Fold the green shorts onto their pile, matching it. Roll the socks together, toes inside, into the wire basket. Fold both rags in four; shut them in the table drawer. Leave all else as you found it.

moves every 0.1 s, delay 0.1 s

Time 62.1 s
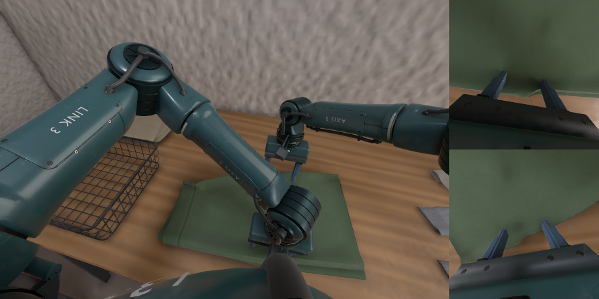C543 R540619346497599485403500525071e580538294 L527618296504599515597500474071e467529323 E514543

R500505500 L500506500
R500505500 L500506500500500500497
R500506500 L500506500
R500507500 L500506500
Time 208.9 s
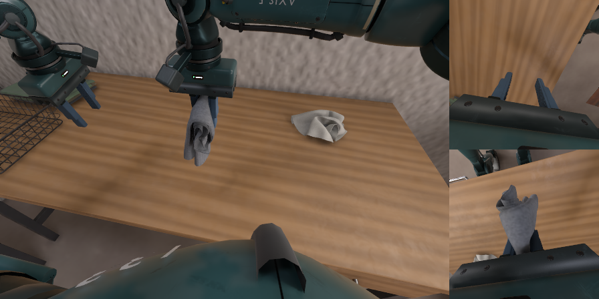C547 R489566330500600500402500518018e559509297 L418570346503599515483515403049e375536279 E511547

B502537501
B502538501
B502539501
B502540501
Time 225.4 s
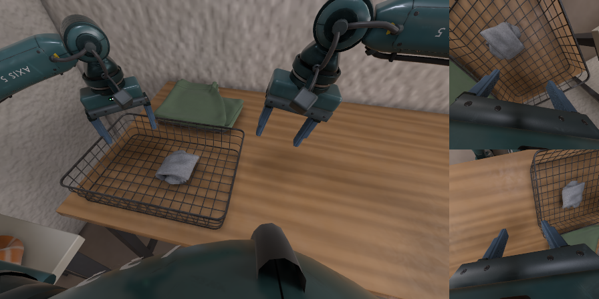C547 R527571325483598504404482521070e601513283 L442582343501600502410502456099e383541296 E511547

R524500495499502497500 L513511499499515501500
R525500494499503497496 L515511499499515501504
R525500494499504496500 L515512499500515500500e509501509
R525500495499505496495 L516512500500516500500
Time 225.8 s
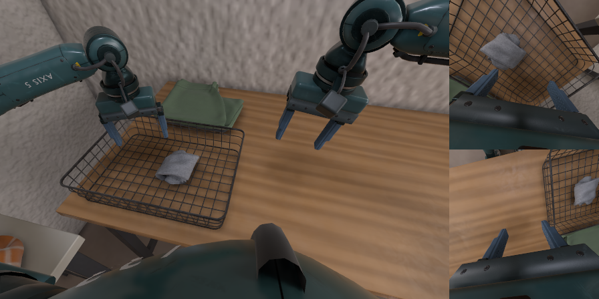C547 R537571323487599503404486523069e607514278 L448587342500600500403500477103e387543300 E511547

R525500495499506496500 L516513500500516500500
R526500494499506496500 L516515500500515500504
R528500494498505496500e511497486 L515517499500515500500
R528500494498505496496 L514518499500515500500
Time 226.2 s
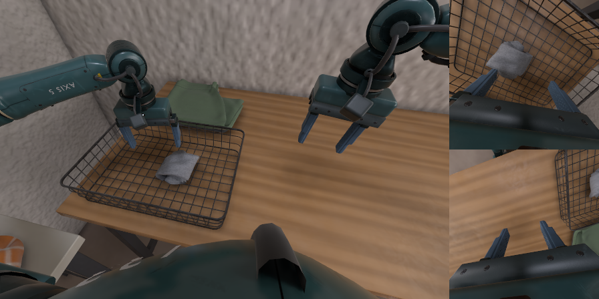C547 R548571320493600503405492531064e612514273 L455593342500600500400500500107e390545303 E511547

R529500494499506496500 L512519500500516500500
R531500493499506496500 L510521500500515499503
R534500493499507497500 L508524500500511499500
R534500493499508498500 L505528499500506500500
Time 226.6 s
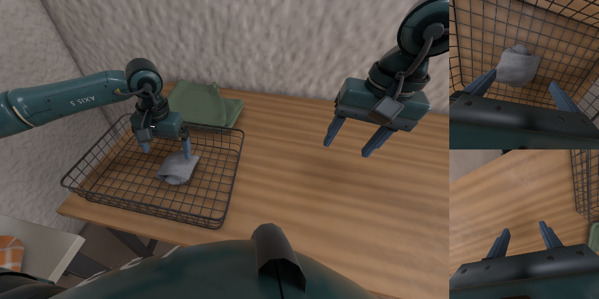C547 R560571318498600501408498538060e617514266 L460601342500600500402500522110e394548305 E511547

R529500494499508499500 L503525499
R522500495500506500500 L502519499500501500500
R512500497 L500510500
R504500499500501500500 L500504500
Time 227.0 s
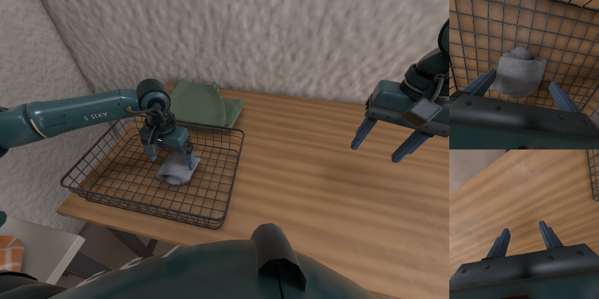C547 R573571315500600500412500548060e623516258 L461611342500600500404500528110e395552306 E511547

hold
hold
L502499501
L505499501
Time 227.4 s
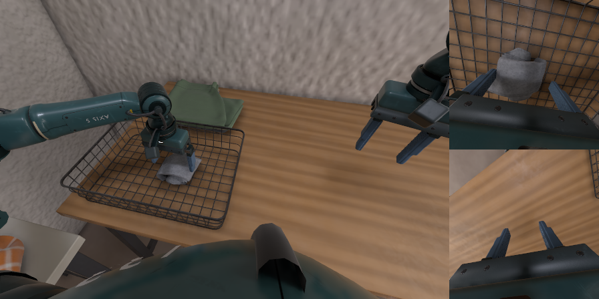C547 R574571315500600500413500549060e623517257 L461612342500600500404500528110e395553306 E511547

L507500502
L508502502501500500500
L506505502
L502509500
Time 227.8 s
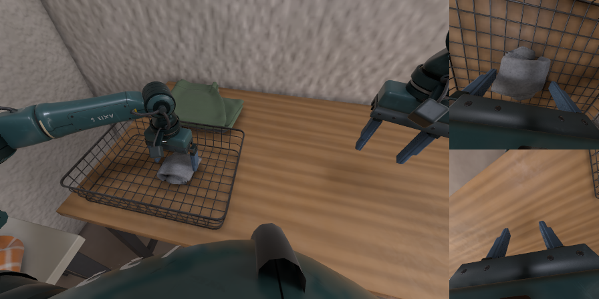C547 R574571315500600500413500549060e623517257 L464612342500600500404500528110e397553307 E511547

L500512500
L500512500
L500509500
L500506500
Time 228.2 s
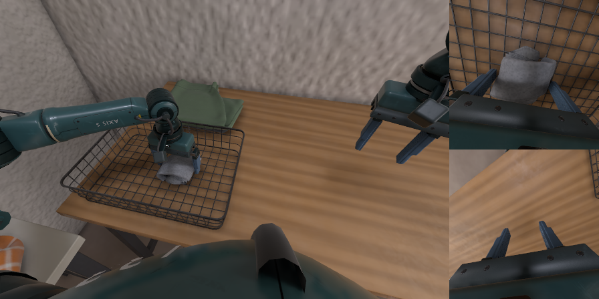C547 R574571315500600500413500549060e623517257 L465617342500600500404500528110e398555307 E511547

L500503500
hold
hold
L499500500500500500492
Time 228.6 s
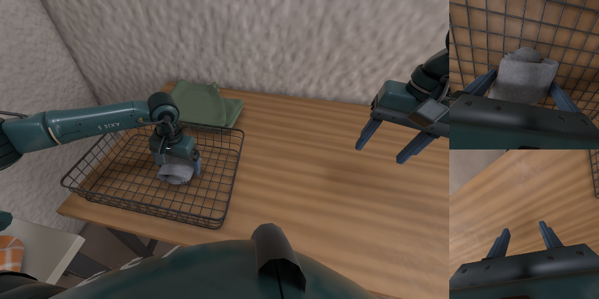C547 R574571315500600500413500549060e623517257 L464618342500600501404500528110e398555307 E511547

L498500500500500500490
L498500501500500500490
L497500501500499500490
L497500501500499499490
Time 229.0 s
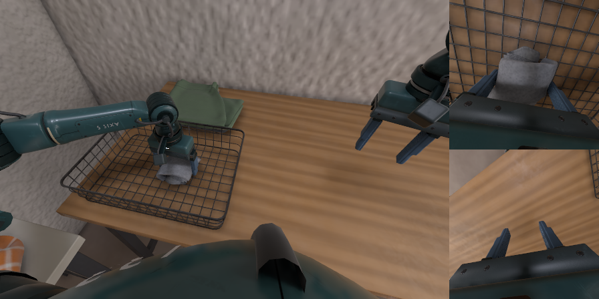C547 R574571315500600500413500549060e623517257 L464618343500600501404500528094e398555307 E511547

L496501501499500499490
L496501501499500500490
L496500501500500500490
L497500500500500500490
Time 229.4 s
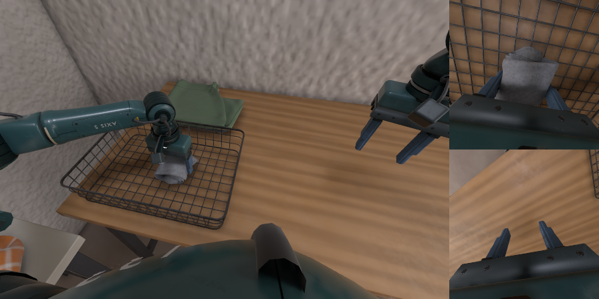C547 R574571315500600500413500549060e623517257 L462618343500600500404501527074e397555306 E511547

L497500500500500500490
L497500501500500500490
L498500501500500500490
hold
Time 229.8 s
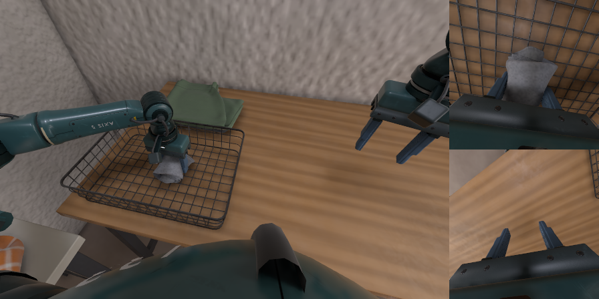C547 R574571315500600500413500549060e623517257 L461618343501600500404501527054e396555305 E511547

L499501500500500500497
hold
L500500500
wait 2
L500500500500500501494
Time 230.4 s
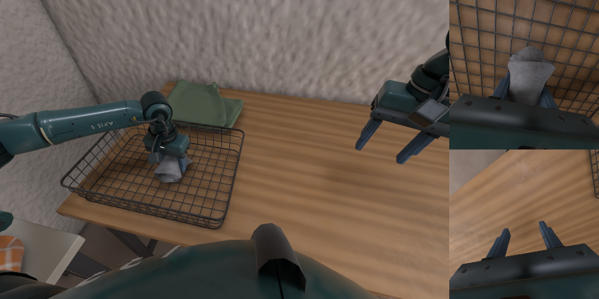C547 R574571315500600500413500549060e623517257 L461618343501600500404501527048e396555305 E511547

L500500500500501501490
L500500500500501501492
hold
hold
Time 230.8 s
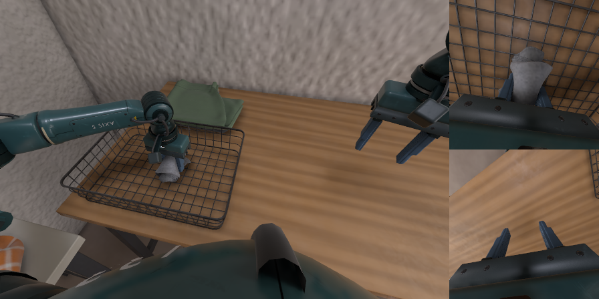C547 R574571315500600500413500549060e623517257 L461618343500600500404500528035e396555306 E511547

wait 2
L500500500500500500510
L500500500500500500528
hold
L500500500500500499534
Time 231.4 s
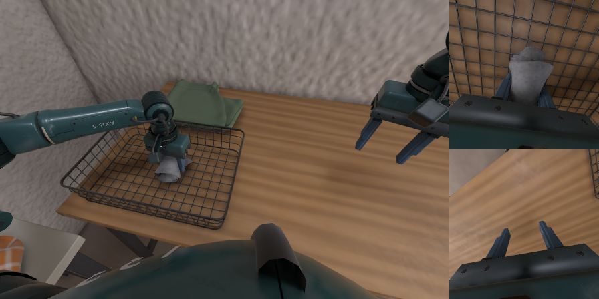C547 R574571315500600500413500549060e623517257 L461618343499600500404499528047e396555306 E511547

hold
L500499500501499500525
hold
L500500500500500500500
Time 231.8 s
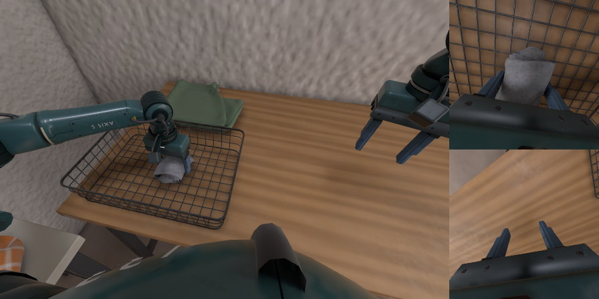C547 R574571315500600500413500549060e623517257 L461618343500600500404500528083e396555305 E511547

hold
hold
hold
L500493500
L500485500500500500503
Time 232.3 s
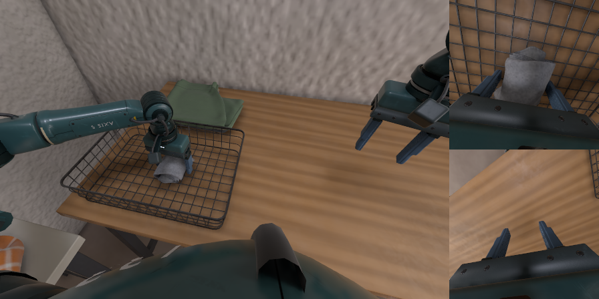C547 R574571315500600500413500549060e623517257 L461618343500600500404500528090e396555305 E511547

L500475501
L500469500500500500505
L500467500
L499467500499499500495
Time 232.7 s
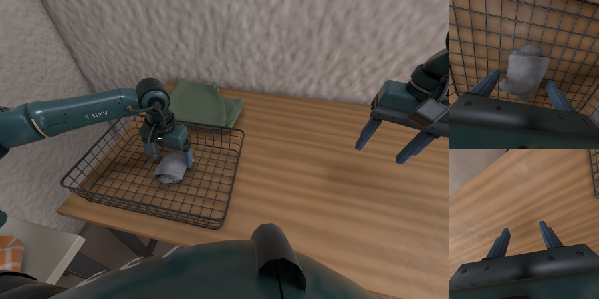C547 R574571315500600500413500549060e623517257 L461609343500600500404500528095e395551306 E511547

L497467501500497500500
L494467500500495500493
L490468500500493500500
L486469500500493501496
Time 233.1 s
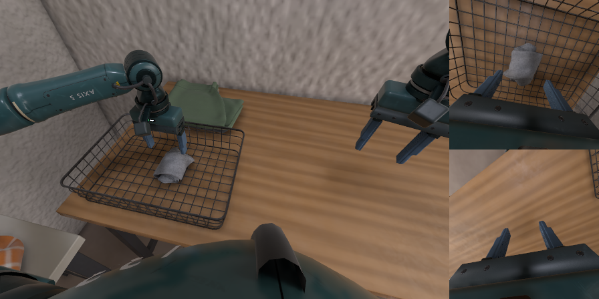C547 R574571315500600500413500549060e623517257 L460595344500600500403500524085e394547306 E511547

L482472501500494501500
L482474501499494500500
L484479501499495500500
L488485501500497500500
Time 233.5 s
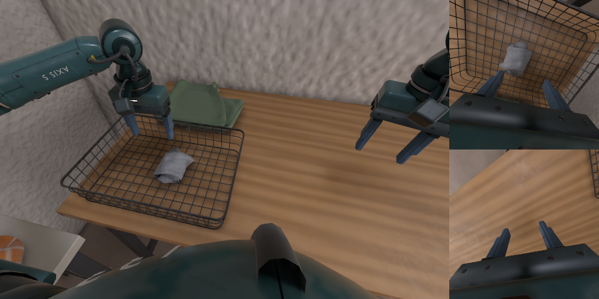C547 R574571315500600500413500549060e623517257 L453582344500600500401500514081e390542304 E511547

L493492501500498500500
hold
hold
hold
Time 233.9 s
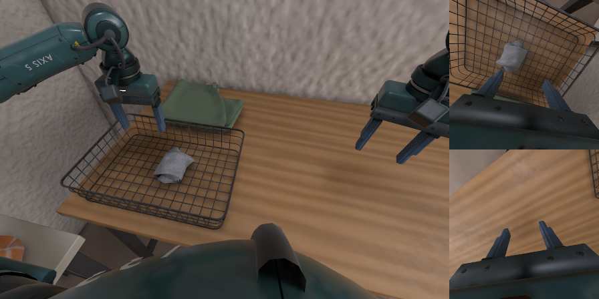C547 R574571315500600500413500549060e623517257 L450578344500600500401500511081e389540302 E511547

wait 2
B500499500
B500497500
B500495500
B500493500
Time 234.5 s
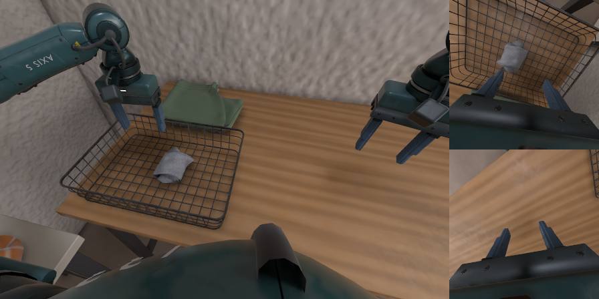C547 R574571315500600500413500549060e623517257 L450578344500600500401500511081e389540302 E511547

B500491500
B500489500
B500486500
B500484500
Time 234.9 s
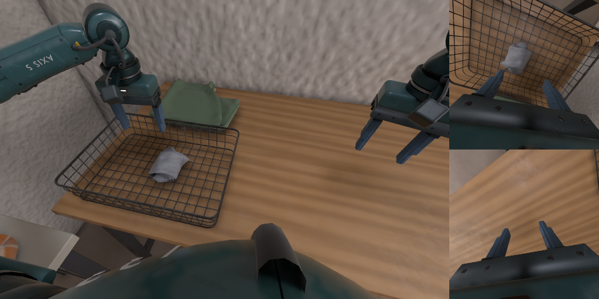C547 R574571315500600500413500549060e623517257 L450578344500600500401500511081e388540302 E511547

B500483500
B500481500
B500479500
B500477500
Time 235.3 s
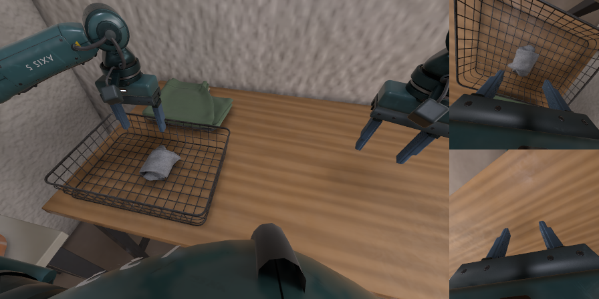C547 R574571315500600500413500549060e622517257 L450578344500600500401500511081e388540303 E511547

B501476500
B501474500
L500500500 B500472500
B500470500
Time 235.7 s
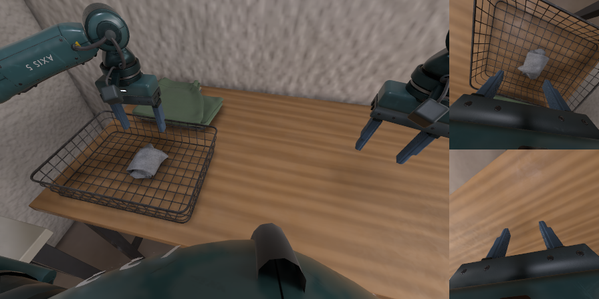C547 R574571315500600500413500549060e622517257 L450578344500600500401500511081e388540302 E511547

B500469500
B500468500
L500500500 B500467500
B500465500
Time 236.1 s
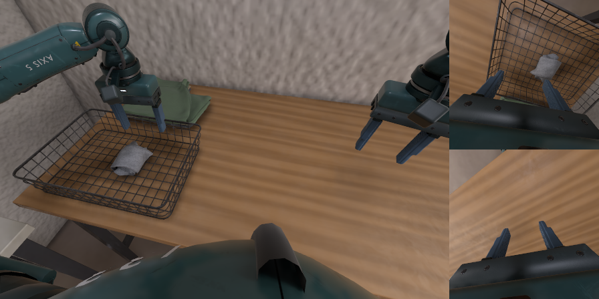C547 R574571315500600500413500549060e622517258 L450578344500600500401500511081e387540303 E511547

B500464500
B501463500
B501462500
B500461500
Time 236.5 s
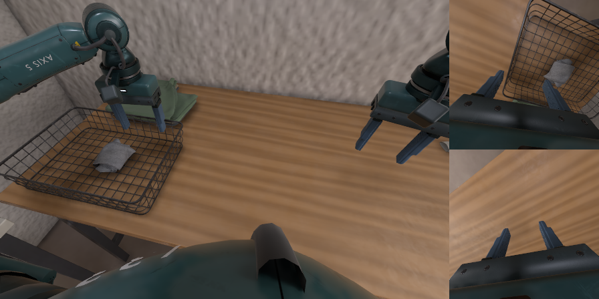C547 R574571315500600500413500549060e621517258 L450578344500600500401500511081e387540303 E511547

B500460500
B500460500
B500459500
B500459500
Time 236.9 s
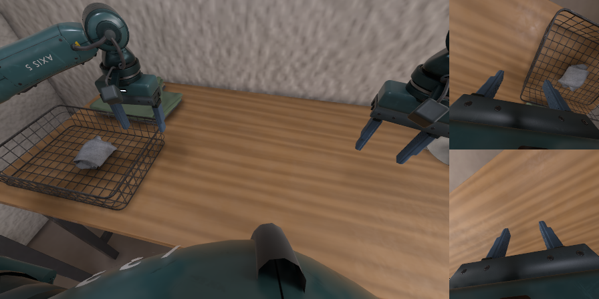C547 R574571315500600500413500549060e621517258 L450578344500600500401500511081e387540303 E511547

B501458500
B501458500
B500458500
B500458500
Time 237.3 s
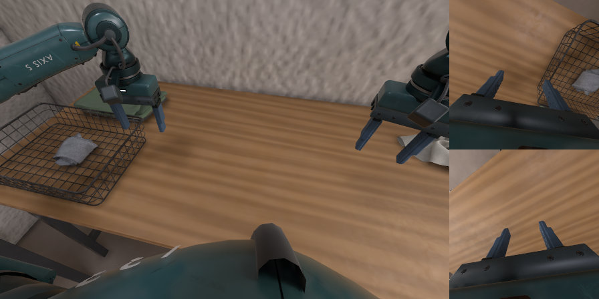C547 R574571315500600500413500549060e621517258 L450578344500600500401500511081e387540303 E511547

B500458500
B500458500
B500458500
B501459500
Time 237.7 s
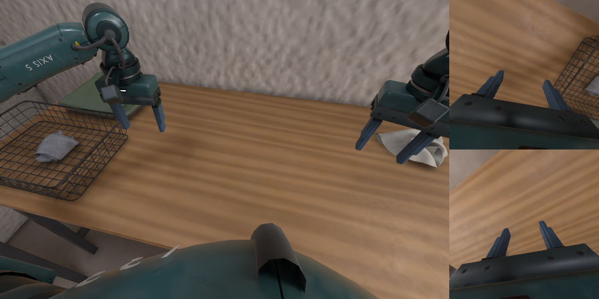C547 R574571315500600500413500549060e621517258 L450578344500600500401500511081e387540303 E511547

B501459500
B500460500
B500460500
B500461500
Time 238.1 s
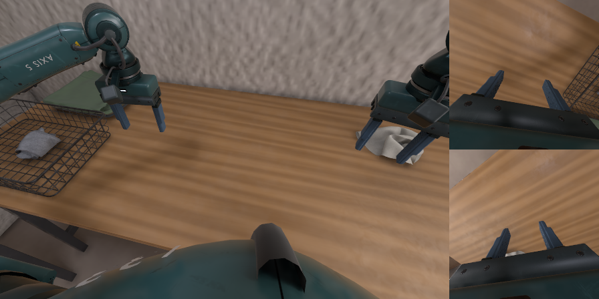C547 R574571315500600500413500549060e621517258 L450578344500600500401500511081e387540303 E511547

B500462500
B500464500
B500465500
B500465500
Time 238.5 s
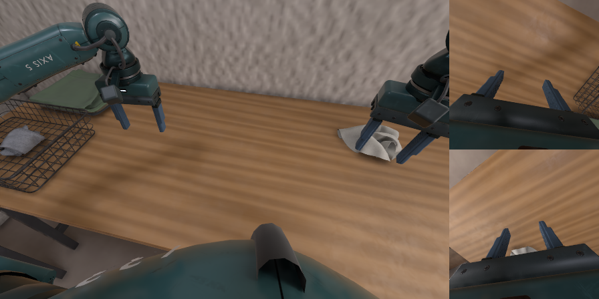C547 R574571315500600500413500549060e621517258 L450578344500600500401500511081e387540303 E511547

B501466500
B501468500
B500470500
B500471500
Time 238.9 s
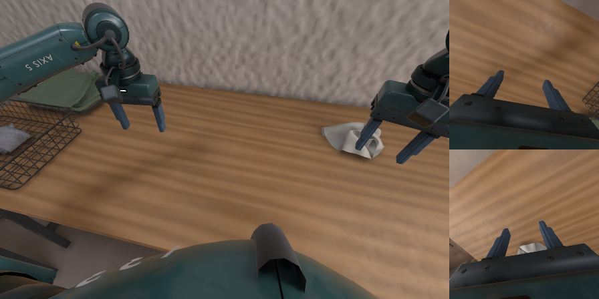C547 R574571315500600500413500549060e622517258 L450578344500600500401500511081e387540302 E511547

B500472500
B500474500
B500476500
B500478500
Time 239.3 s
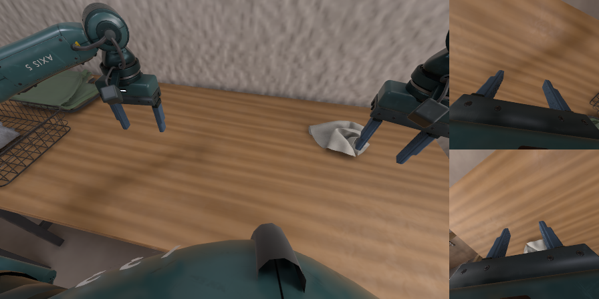C547 R574571315500600500413500549060e622517257 L450578344500600500401500511081e387540302 E511547

B500479500
B500481500
B500483500
B500486500
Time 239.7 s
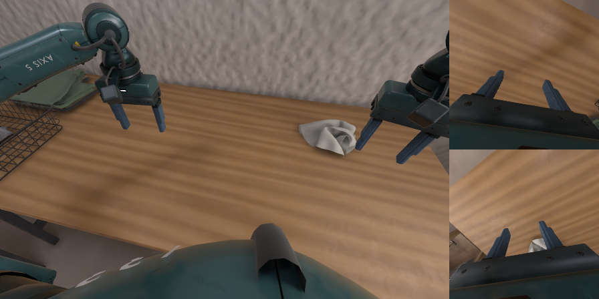C547 R574571315500600500413500549060e622517257 L450578344500600500401500511081e388540302 E511547

B500488500
B500489500
B500491500
B500493500
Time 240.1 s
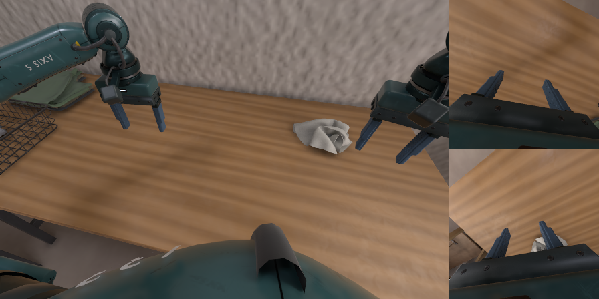C547 R574571315500600500413500549060e623517257 L450578344500600500401500511081e388540302 E511547

B500495500
hold
hold
hold
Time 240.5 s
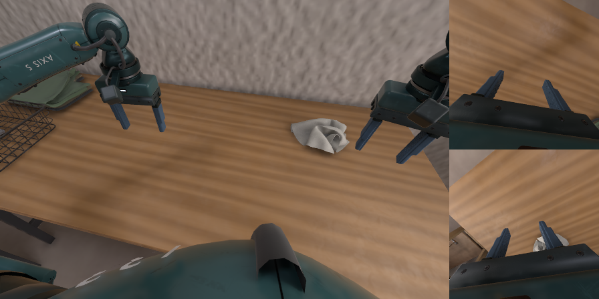C547 R574571315500600500413500549060e623517257 L450578344500600500401500511081e389540302 E511547

E498499
E482497
E456494
E433492
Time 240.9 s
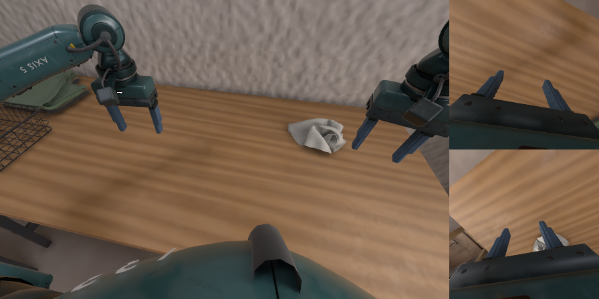C547 R571571317500600500411500546060e622517261 L446578342500600500400500508081e386541298 E510547

E429491
E448494
hold
hold
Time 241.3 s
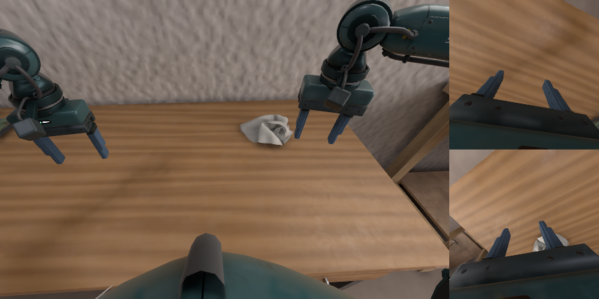C545 R546572333500600500402500521060e610517292 L419579324500600500402500482081e373541267 E494545

hold
hold
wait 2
R499503509501499500500
R498507519503498500506
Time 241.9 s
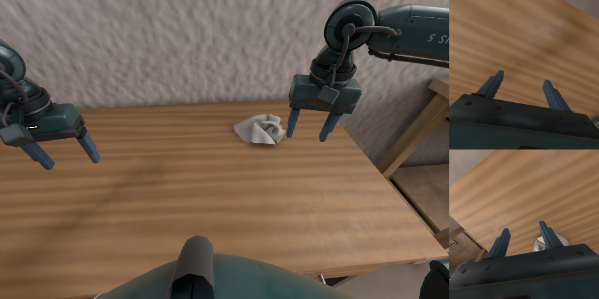C545 R543572334500600500402500519060e609517294 L417579322500600500402500479081e372541264 E493545

R496512530505496500500
R495515539506495500506
R494517543507494499500
R494517543508494499504
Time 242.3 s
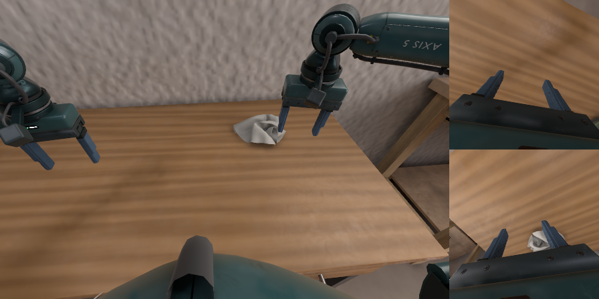C545 R542576345499600506401499514071e605519299 L417579322500600500402500479081e372541264 E493545

R494517543508494500500e483504514
R495516543507494500504
R495516544507494500500
R494517544508494500505
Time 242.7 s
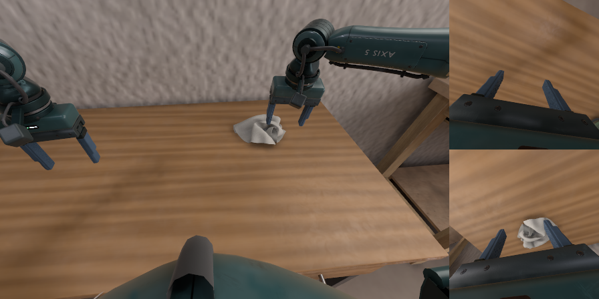C545 R540583363499599516400498505079e597522305 L417579322500600500402500479081e372541264 E493545

R494517544508495500500
R494516543508495500504
R495516544508494499500
R495515542507494499500
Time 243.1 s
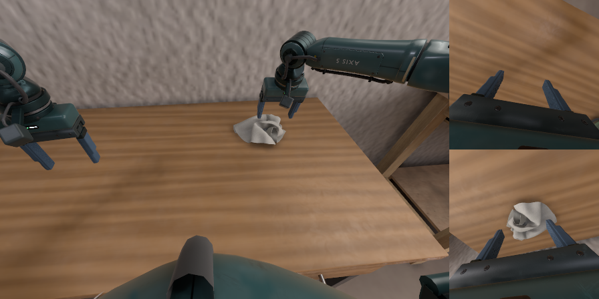C545 R537591381498597525400499497088e589527311 L417579322500600500402500479081e372541264 E493545

R495513535506495500500
R496509525505497500500
R498505514
R499501505502499500503
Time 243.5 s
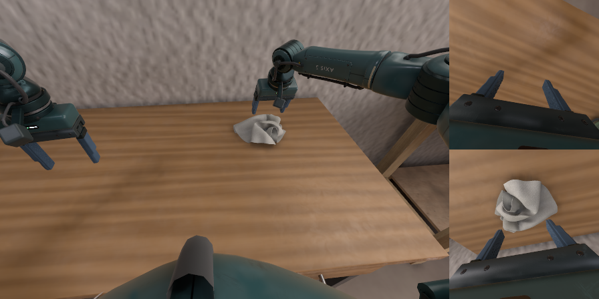C545 R535596395497594533401500490088e579532315 L417579322500600500402500479081e372541264 E493545

hold
hold
hold
hold
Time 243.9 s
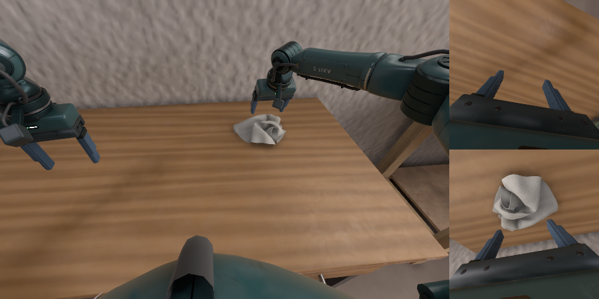C545 R535597396496594534401500489091e579533316 L417579322500600500402500479081e372541264 E493545

R507500501499501500494
R516501502499501500483
R526503503498500500500
R531505504497500500482
